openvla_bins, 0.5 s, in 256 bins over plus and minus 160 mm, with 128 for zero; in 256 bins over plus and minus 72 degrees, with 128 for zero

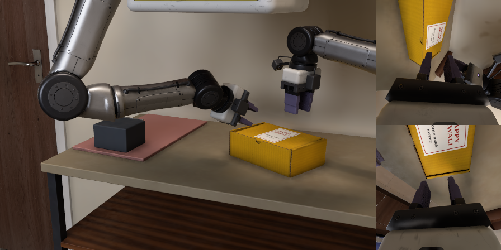R 289 -47 1162, -4 95 32, 79 -17 60, 40. L 157 -27 1168, 68 33 65, 39 -92 6, 30. Base. Camera 451, 0 -96 -27

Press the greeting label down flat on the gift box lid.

142 120 112 130 128 129 110 128 128 128 128 128 128 80 128 128 128
